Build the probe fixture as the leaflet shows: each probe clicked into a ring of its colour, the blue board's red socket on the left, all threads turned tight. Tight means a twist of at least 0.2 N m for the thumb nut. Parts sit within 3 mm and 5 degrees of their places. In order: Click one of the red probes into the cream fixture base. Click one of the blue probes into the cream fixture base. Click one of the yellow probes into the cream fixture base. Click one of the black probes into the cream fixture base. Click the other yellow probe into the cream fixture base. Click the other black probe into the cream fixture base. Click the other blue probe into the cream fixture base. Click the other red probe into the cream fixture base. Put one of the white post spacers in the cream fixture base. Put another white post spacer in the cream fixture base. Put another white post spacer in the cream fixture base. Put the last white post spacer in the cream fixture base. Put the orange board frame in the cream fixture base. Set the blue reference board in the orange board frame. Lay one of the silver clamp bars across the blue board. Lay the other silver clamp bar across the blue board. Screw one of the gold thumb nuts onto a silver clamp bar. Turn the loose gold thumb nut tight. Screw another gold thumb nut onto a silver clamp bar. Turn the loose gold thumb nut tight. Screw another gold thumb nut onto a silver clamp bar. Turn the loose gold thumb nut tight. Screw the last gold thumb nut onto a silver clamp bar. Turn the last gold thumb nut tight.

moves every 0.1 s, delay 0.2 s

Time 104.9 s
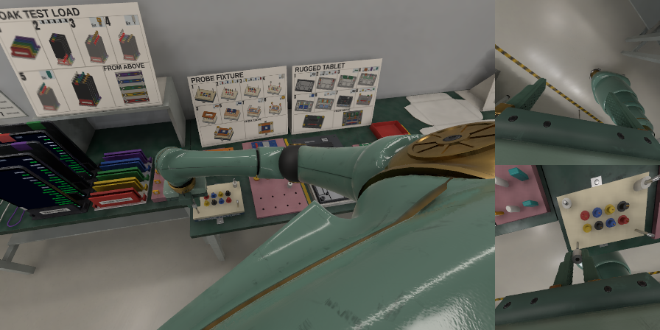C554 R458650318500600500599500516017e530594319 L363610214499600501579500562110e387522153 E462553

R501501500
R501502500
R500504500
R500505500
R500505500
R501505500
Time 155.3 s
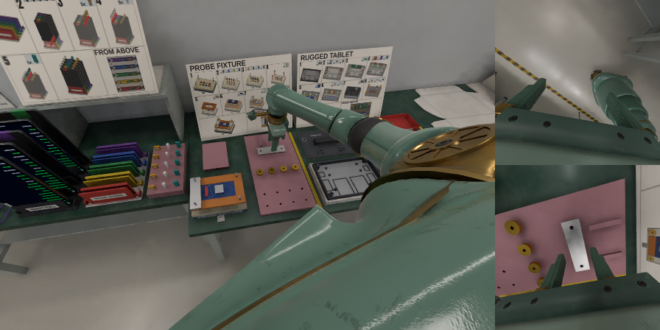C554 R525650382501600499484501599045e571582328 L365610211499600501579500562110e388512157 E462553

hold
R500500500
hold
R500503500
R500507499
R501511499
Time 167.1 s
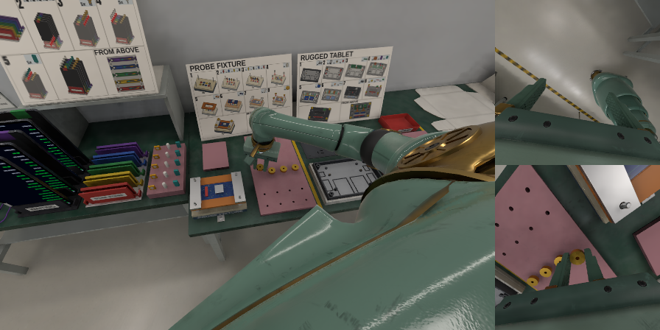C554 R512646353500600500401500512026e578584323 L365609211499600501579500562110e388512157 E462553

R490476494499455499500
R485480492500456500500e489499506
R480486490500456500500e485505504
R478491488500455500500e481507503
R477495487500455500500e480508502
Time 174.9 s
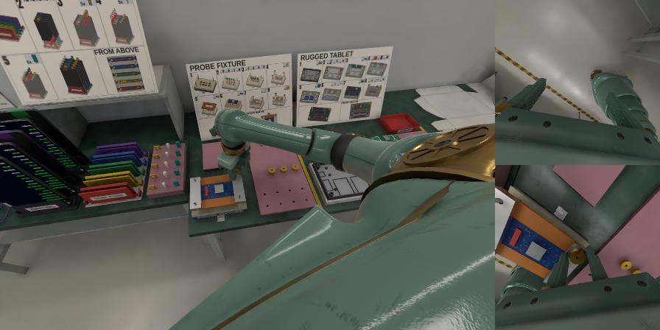C554 R491641342500600500532500595034e561590324 L365609211499600501579500562110e388512157 E462553

R500500500500442500500
R500499500500442500500
R501499500500442500500e500501499
R501500500500442500500
R500500499500442500500
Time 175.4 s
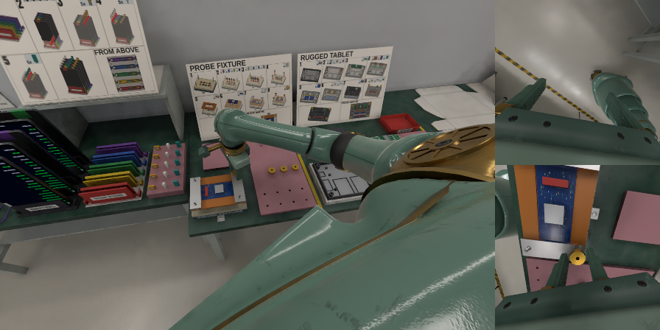C554 R491641342501600500434501575034e561590324 L365609211499600501579500562110e388512157 E462553

R500500500500443500500
R500500500500443500500e500501499
R501500500500443500500
R500499499500443500500
R500499500500442500500e500500500
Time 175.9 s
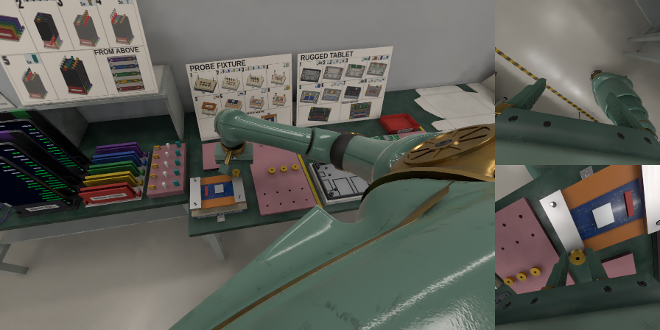C554 R491641342501600500402501481034e561590324 L365609211499600501579500562110e388512157 E462553

R500499500500442500500
R501500500500445500500
R501500500500459500500
R500500500500476500466
R500499500500489500500
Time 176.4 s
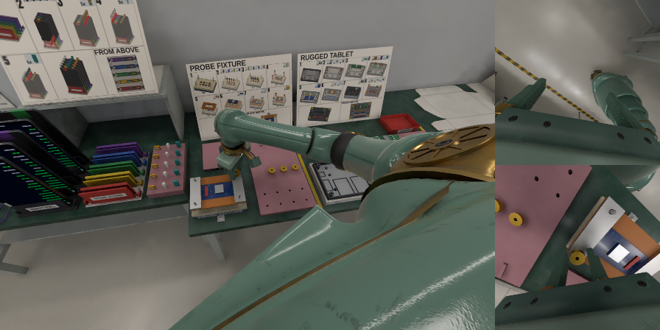C554 R491641342501600500458501409034e561590324 L365609211499600501579500562110e388512157 E462553

hold
hold
hold
hold
R500499500500524500500e499503498
R500500500500548500500
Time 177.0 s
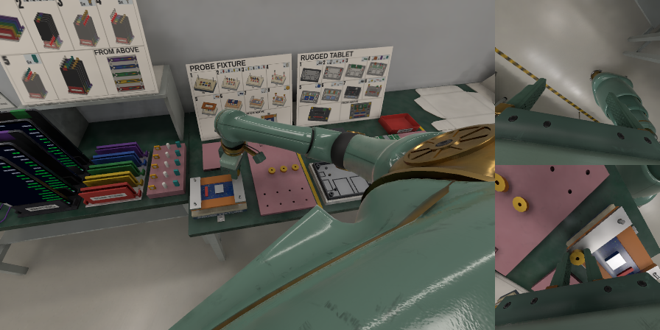C554 R491641342501600500467500405024e561590324 L365609211499600501579500562110e388512157 E462553

R500499500500558500500
R500499500500559500500
R500499500500559500500e500501498
R500499500501560500500
R500500500501559500500
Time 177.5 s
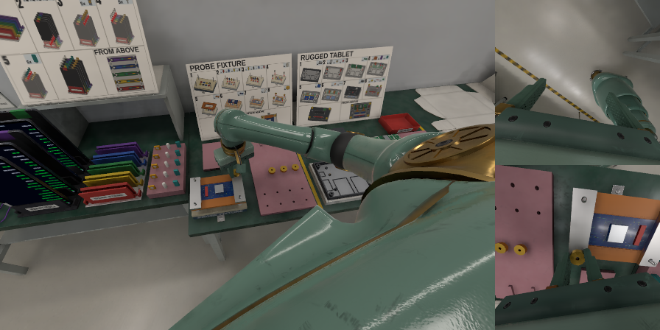C554 R491641342501600500404501472024e561590324 L365609211499600501579500562110e388512157 E462553

R501500500501559500500
R501500500500559500500e501502499
R501499500500559500500
R501499500501559500500
R501500500501559500500e500501499
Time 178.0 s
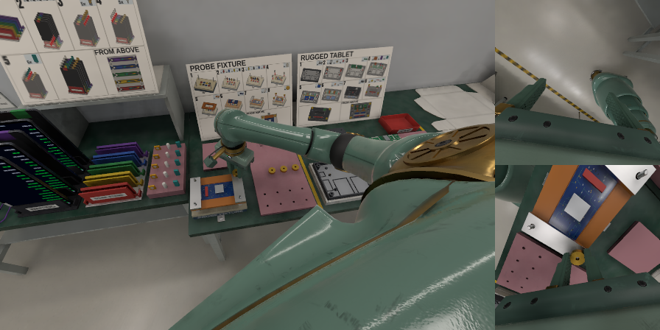C554 R491641342501600500430501571024e561590324 L366609211499600501579500562110e388512157 E462553

R501500500501559500500
R501500500501559500500
R501500500501559500500
R501499499501560500500e500502498
R501500499501560500500
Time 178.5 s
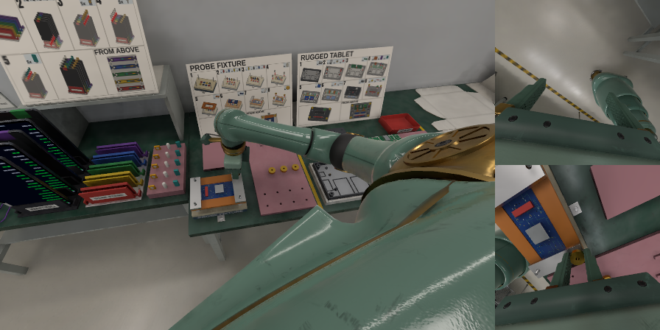C554 R491641342501600500527500596024e561590324 L365609211499600501579500562110e388512157 E462553

R501500499501559500500
R501500499500558500500
R501500499500559500500e500502499
R501500499500559500500
R501500499500559500500
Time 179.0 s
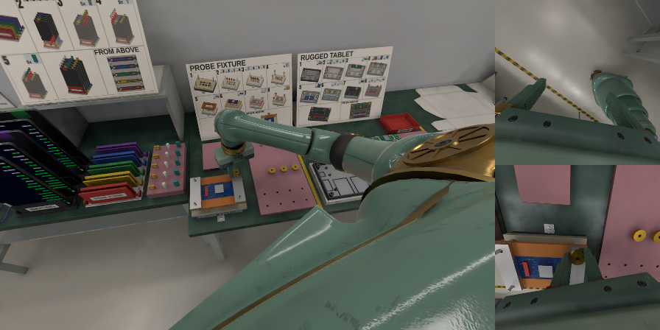C554 R491641342501600500597499522024e561591324 L366609211499600501579500562110e388512157 E462553

R501500499500559500500e500501498
R501500499501557500500
R500500499501542500500
R500500499500524500510
R500499499500511500500
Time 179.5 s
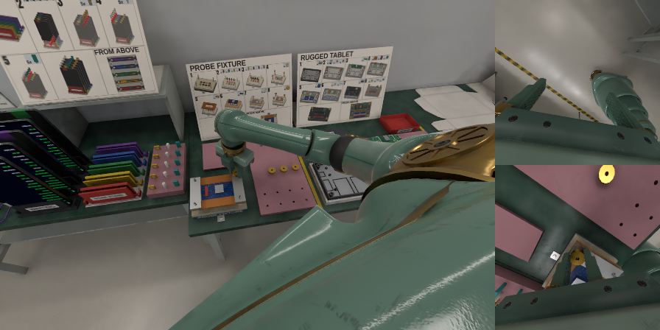C554 R491641342501600500574499433024e561591323 L365609211499600501579500562110e388512157 E462553

hold
R500499500
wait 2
R500500500500475500500
R500500500500450500500e500501499
R501499500500438500500
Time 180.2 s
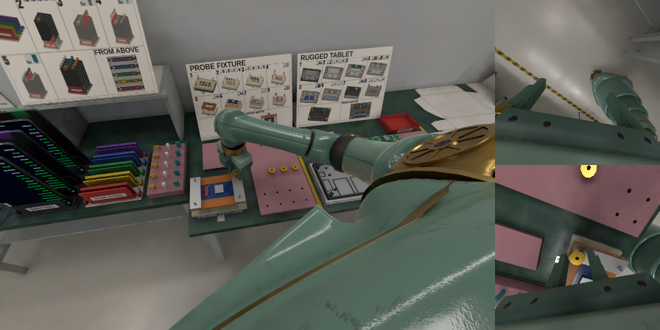C554 R491641342501600500569499428034e560591323 L365609211499600501579500562110e388512157 E462553

R501499499499438500500
R500500500500437500500e500500500
R500500500500438500500
R500500500500438500500
R500499500500438499500e499500500
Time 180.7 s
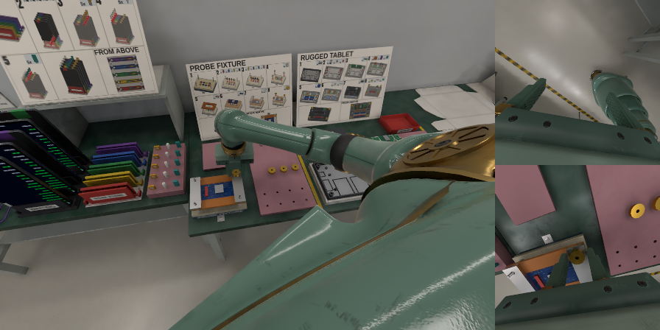C554 R491641342500600500596500529034e561591323 L365609211499600501579500562110e388512157 E462553

R501500500500437499500
R500500499499437500500
R500500500500438500500e500500500
R500500500500438500500
R501500500500438500500
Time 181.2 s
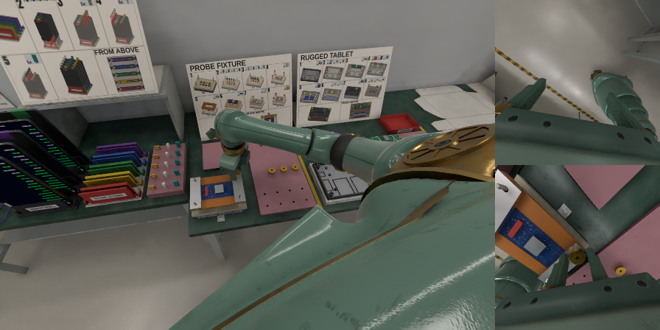C554 R491641342501600500515500599034e561590324 L365609211499600501579500562110e388512157 E462553

R501499500500437500500e500500500
R500499500500438500500
R500500499500438500500
R500500500500438500500e500500500
R501500500500438500500
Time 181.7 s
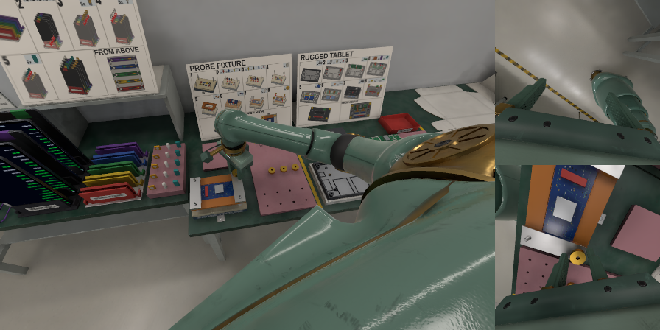C554 R491641342500600500418500557034e561590324 L365609211499600501579500562110e388512157 E462553

R500499500500438500500
R500499500500437500500e500500500
R500499500500438500500
R501500499500437500500
R501500500500438500500e500501500
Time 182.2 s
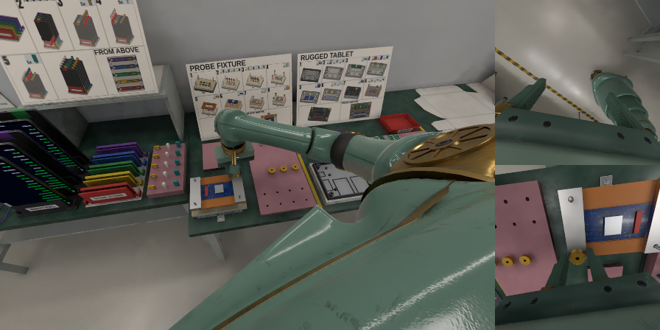C554 R491641342501600500413500451034e561590324 L365609211499600501579500562110e388512157 E462553

R500500500500441500500
R500500500500456500500
R500499500500475500466
R500499500500489500500
hold
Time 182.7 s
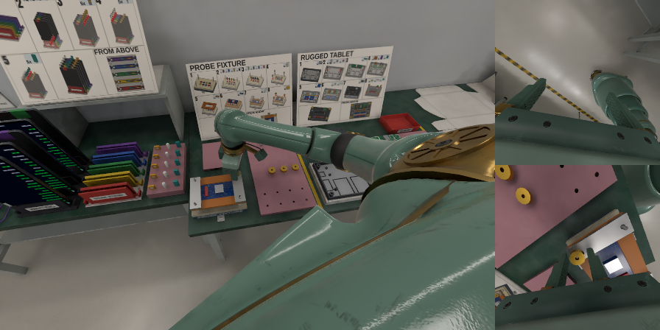C554 R491641342501600500489500401033e561590324 L366609211499600501579500562110e388512157 E462553

hold
R500500499500500500500
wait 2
R500500499500525500500
R500500500500550500500e500501498
R500500500500561500500
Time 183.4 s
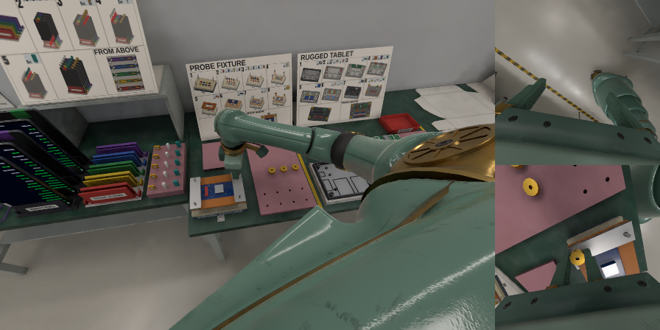C554 R491641342501600500482500402024e561590324 L365609211499600501579500562110e388512157 E462553

R500500500500561500500
R500500500500562501500e500502499
R500500500501563500500
R500500500501562500500
R500500500500562500500
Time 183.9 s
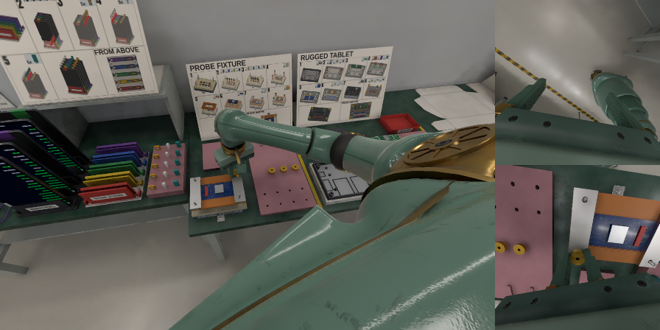C554 R491641342501600500404501472024e561590324 L366609211499600501579500562110e388512157 E462553

R501500500500562500500e500502498
R501500500500563500500
R501500500501563500500
R501500500501563500500
R501500500500562500500e500502498
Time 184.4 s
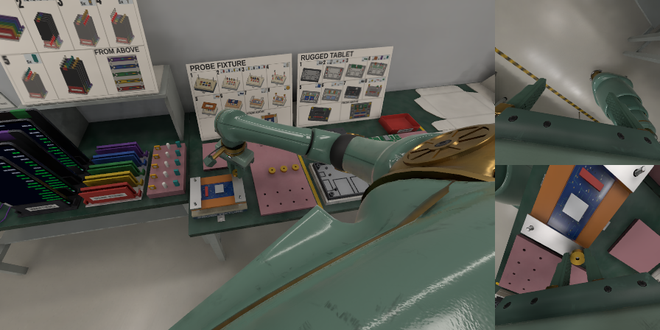C554 R491641342501600500433501574024e561590324 L366609211499600501579500562110e388512157 E462553

R501500500500562500500
R501500500501562500500
R501500499501563500500
R501500499501562500500e500502498
R501500499501562500500
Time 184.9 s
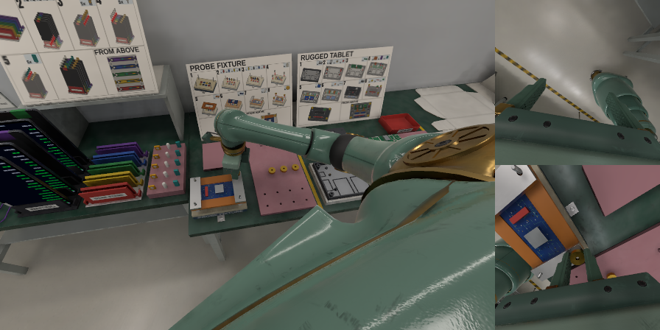C554 R491641342501600500538500593024e561590324 L365609211499600501579500562110e388512157 E462553

R501500499501563500500
R501500499500562500500e500501499
R501500499500563500500
R501500499500562500500
R501500499500562500500e500502499
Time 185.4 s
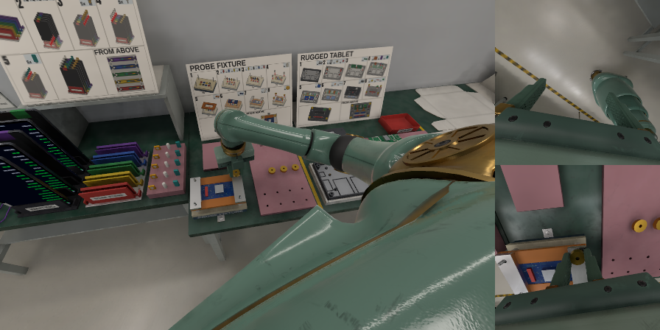C554 R491641342501600500600499506024e561591323 L365609211499600501579500562110e388512157 E462553

R501500499501559500500
R501500499501543500500
R500500499500525500510
R500500499500511500500
R500500499500504500500
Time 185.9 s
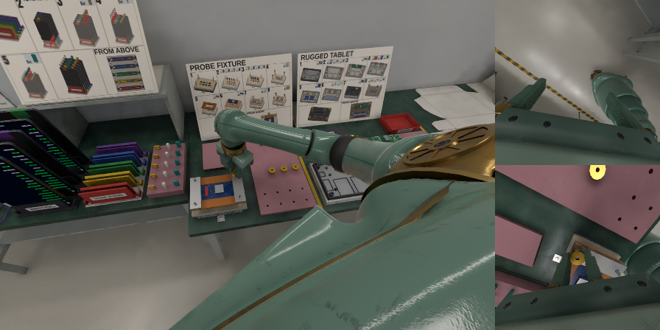C554 R491641342501600500570499428026e560591323 L366609211499600501579500562110e388512157 E462553

R500499500
hold
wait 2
R500500500500475500500
R500500500500450500500e500501498
R501499500500438500500
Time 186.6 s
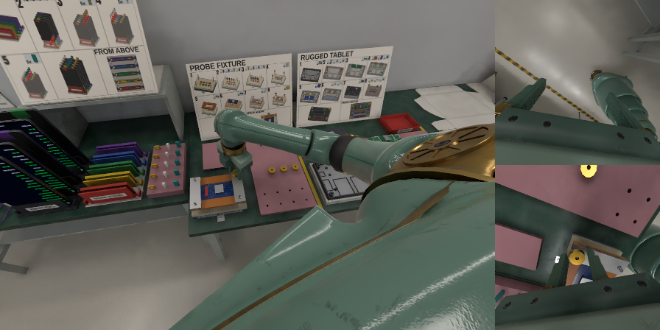C554 R491641342501600500569499428034e560591323 L366609211499600501579500562110e388512157 E462553

R501499499500438500500
R500500500500437500500
R500500500499437500500e499501499
R500500500499437500500
R500500499500437500500
